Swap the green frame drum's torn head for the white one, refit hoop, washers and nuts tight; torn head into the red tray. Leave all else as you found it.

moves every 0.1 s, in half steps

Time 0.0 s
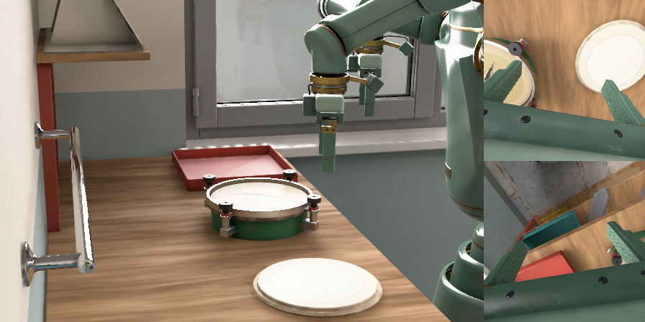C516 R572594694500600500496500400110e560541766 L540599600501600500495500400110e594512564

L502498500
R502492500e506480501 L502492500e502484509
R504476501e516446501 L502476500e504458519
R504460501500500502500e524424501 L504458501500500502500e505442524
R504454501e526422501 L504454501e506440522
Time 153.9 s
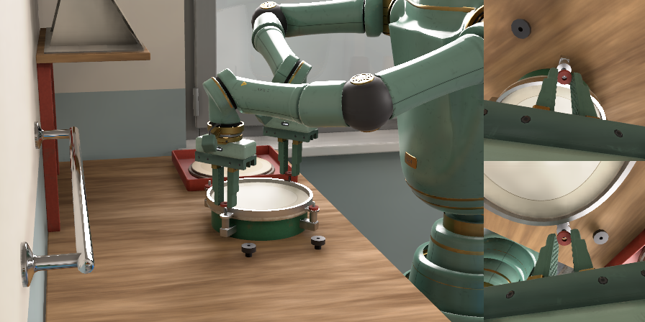C516 R527625667500600500416500554018e518549737 L493625615500600500416500554019e552565573

R502502500
hold
hold
L502500502
R502500500 L502502502
R500504500 L502506500
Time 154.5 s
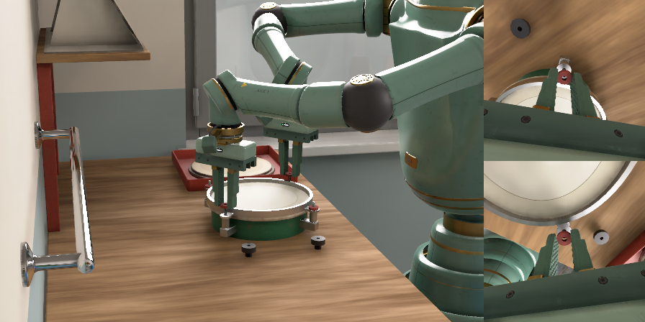C516 R527625668500600500416500554018e518550737 L493626615500600500416500554019e552565573

R500508500 L502508500
R502512500 L500512500
R502514500 L500514500
R500512500 L502512500
R500508500 L502508500
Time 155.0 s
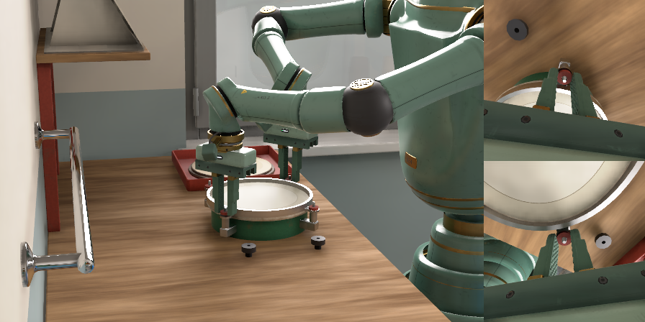C516 R527628667500600500416500554018e518552737 L493629615500600500416500554019e552567574

R502504500
hold
hold
hold
R500498500500500500513 L500500500500500500513
hold
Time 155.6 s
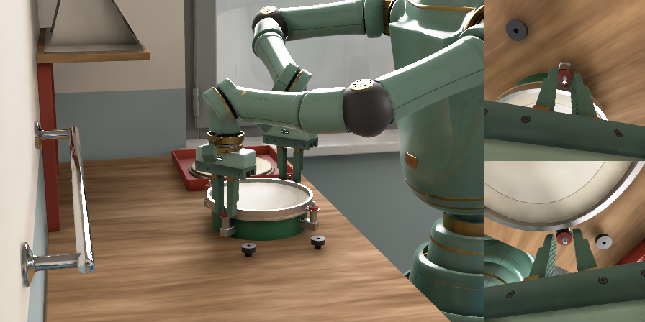C516 R527629667500600500416500554031e518552736 L493630615500600500416500554031e552567574

hold
R502500500 L502498500
R502496500 L502494500
R502488500 L502486500
R496476501500494500500 L506474499500492500500
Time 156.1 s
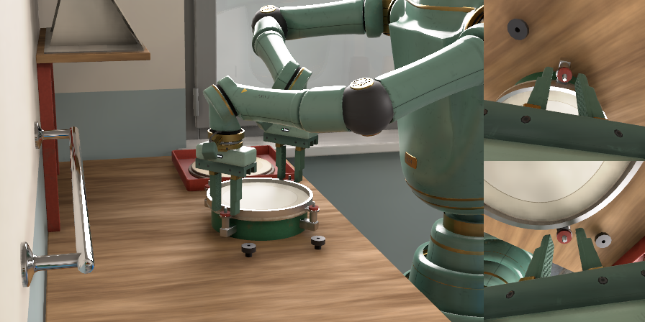C516 R527627668500600500415500553031e518551737 L494628615500600500415500553032e552567574

R489462504500486500500 L515458497500478500500
R472458508500478500503 L530454494500462500503
R452466514500468500500 L553464491500450500500
R432480520500462500500 L575478485500440500500
R419490524500460500500 L590490482500436500500
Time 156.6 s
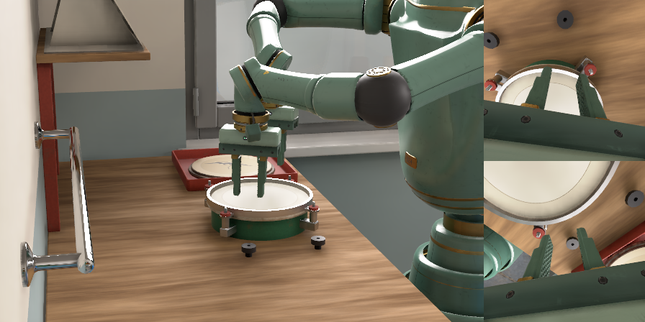C516 R517619671500600500405500532034e518543740 L505619613499600500402499519035e556560562

R413496526500460500500 L598498482500434498500
R412500528500458502500 L600500482502434498500
R413504526500458502504 L598504482502434498503
R419510524500458502500 L592514483500434498500
R437526519500460500503 L572530487501438496500
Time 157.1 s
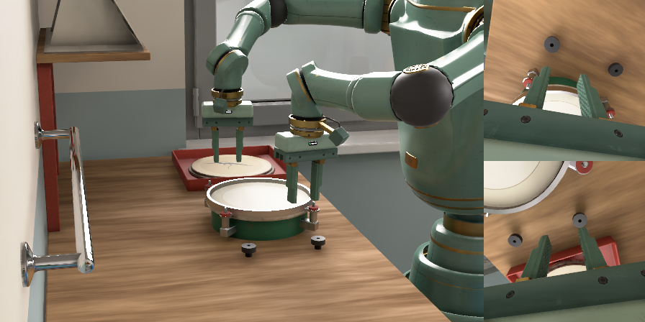C516 R491621678500600500401500489039e519541742 L533621608498600500412498452038e568557547

R456544513500462500500 L549548492503442497500
R476548509502470502500 L530552494500452498500
R489540504502480502500 L517542497500468500500
R496524501500490502500 L508524500500482500500
L504510499
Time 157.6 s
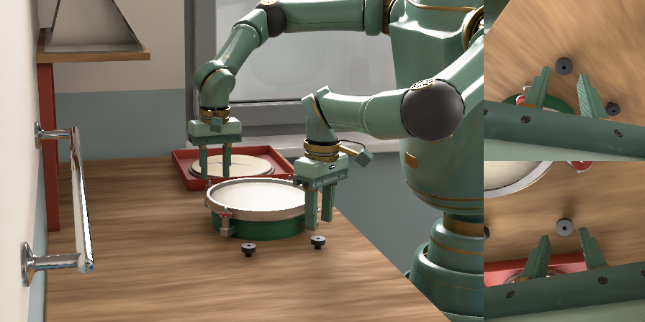C516 R486630679500600500405500470039e518547738 L538631607500600500432500427038e573562545

hold
hold
R502498500500498500500
hold
R502500500500500500500
R500504500 L500502502
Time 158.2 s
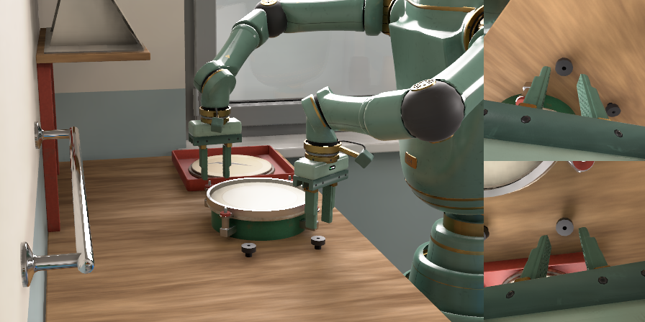C516 R486631679500600500405500469039e518547738 L539632607500600500432500426038e573562545

R500508500 L500508502
R500518498 L500518500
R502528498 L502528500
R502532498 L500530500
R500528500 L502528500
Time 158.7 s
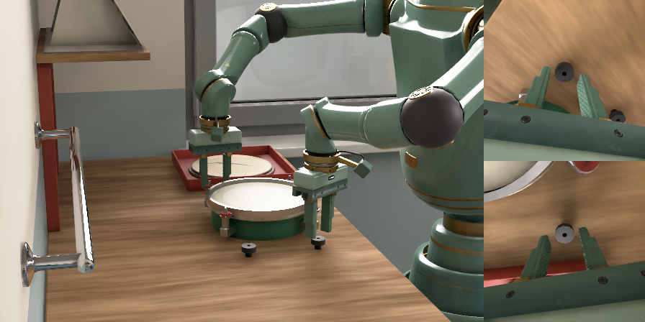C516 R486636679500600500405500469039e518551737 L538637607500600500432500426038e573565546

R502522500 L502522500
R502514500 L500514500
L500508500
R500502500
hold
